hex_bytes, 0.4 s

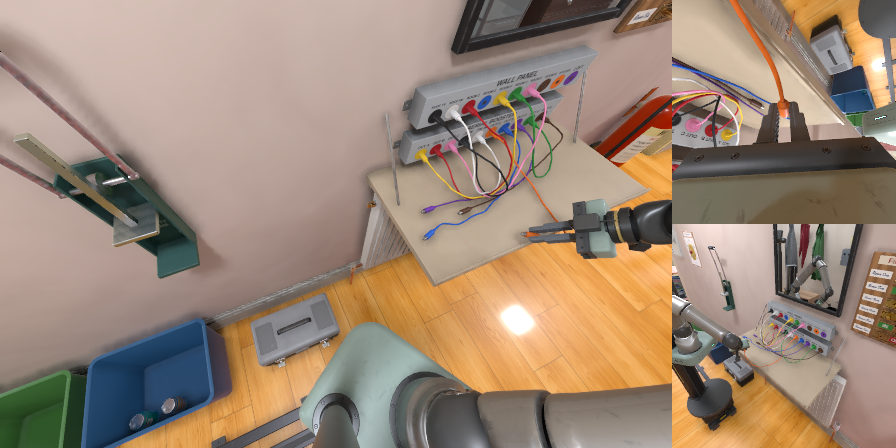R 471 519 289, -55 78 30, -22 21 -95, 12. Camera 1475, 0 85 52, 100 0 0

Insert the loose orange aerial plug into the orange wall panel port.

9C95F95C1B478FC87FFF0
